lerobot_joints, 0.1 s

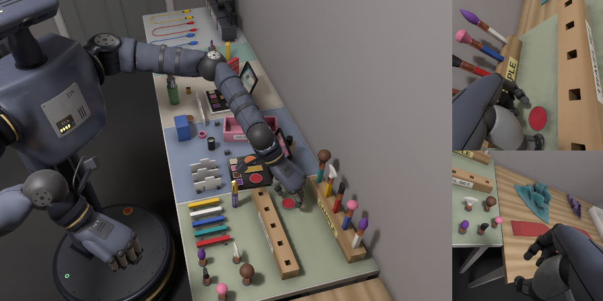R joints 88 62 -72 116 71 -78 45, 530 -240 1040, 0 0 -100, 99 17 0, 16, tips 15 25 124, 15 69 126, 7 44 74, -10 40 66, -22 40 59. L joints 80 33 -92 69 58 -48 31, 719 205 851, 7 13 -99, -96 27 -3, 34, tips 15 -13 124, 15 -80 125, 7 -43 74, -10 -40 66, -21 -39 60. Torso joints 651. Base. Camera 935 -458 1735, -39 60 -70, 86 51 -4
{"right_j1.pos": 88.0, "right_j2.pos": 61.8, "right_j3.pos": -71.8, "right_j4.pos": 116.3, "right_j5.pos": 70.8, "right_j6.pos": -78.3, "right_j7.pos": 44.6, "right_grip.pos": 17, "right_thumb_x.pos": 14.9, "right_thumb_y.pos": 25.1, "right_thumb_z.pos": 124.3, "right_index_x.pos": 15.1, "right_index_y.pos": 68.6, "right_index_z.pos": 125.7, "right_middle_x.pos": 6.6, "right_middle_y.pos": 43.9, "right_middle_z.pos": 74.0, "right_ring_x.pos": -9.7, "right_ring_y.pos": 39.9, "right_ring_z.pos": 65.7, "right_little_x.pos": -21.6, "right_little_y.pos": 39.5, "right_little_z.pos": 59.4, "left_j1.pos": 79.5, "left_j2.pos": 33.1, "left_j3.pos": -91.6, "left_j4.pos": 69.2, "left_j5.pos": 57.8, "left_j6.pos": -48.1, "left_j7.pos": 30.9, "left_grip.pos": 35, "left_thumb_x.pos": 14.6, "left_thumb_y.pos": -12.9, "left_thumb_z.pos": 124.4, "left_index_x.pos": 14.7, "left_index_y.pos": -80.0, "left_index_z.pos": 125.0, "left_middle_x.pos": 6.7, "left_middle_y.pos": -43.4, "left_middle_z.pos": 73.9, "left_ring_x.pos": -9.5, "left_ring_y.pos": -40.3, "left_ring_z.pos": 66.0, "left_little_x.pos": -21.1, "left_little_y.pos": -39.0, "left_little_z.pos": 59.8, "t1.pos": 651.0, "forward.pos": 0.0, "left.pos": 0.0, "turn_left.pos": 0.0}

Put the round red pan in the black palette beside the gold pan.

{"right_j1.pos": 88.0, "right_j2.pos": 61.8, "right_j3.pos": -71.8, "right_j4.pos": 116.3, "right_j5.pos": 70.8, "right_j6.pos": -78.4, "right_j7.pos": 44.6, "right_grip.pos": 17, "right_thumb_x.pos": 15.0, "right_thumb_y.pos": 25.2, "right_thumb_z.pos": 124.3, "right_index_x.pos": 15.1, "right_index_y.pos": 67.6, "right_index_z.pos": 125.6, "right_middle_x.pos": 6.5, "right_middle_y.pos": 44.0, "right_middle_z.pos": 74.2, "right_ring_x.pos": -9.7, "right_ring_y.pos": 39.9, "right_ring_z.pos": 65.7, "right_little_x.pos": -21.4, "right_little_y.pos": 39.5, "right_little_z.pos": 59.4, "left_j1.pos": 79.2, "left_j2.pos": 33.0, "left_j3.pos": -91.7, "left_j4.pos": 68.9, "left_j5.pos": 57.6, "left_j6.pos": -47.9, "left_j7.pos": 30.9, "left_grip.pos": 34, "left_thumb_x.pos": 14.6, "left_thumb_y.pos": -14.9, "left_thumb_z.pos": 124.4, "left_index_x.pos": 14.7, "left_index_y.pos": -78.0, "left_index_z.pos": 125.0, "left_middle_x.pos": 6.7, "left_middle_y.pos": -43.5, "left_middle_z.pos": 74.0, "left_ring_x.pos": -9.6, "left_ring_y.pos": -40.3, "left_ring_z.pos": 66.0, "left_little_x.pos": -20.9, "left_little_y.pos": -39.0, "left_little_z.pos": 59.9, "t1.pos": 650.9, "forward.pos": 0.0, "left.pos": 0.0, "turn_left.pos": 0.0}
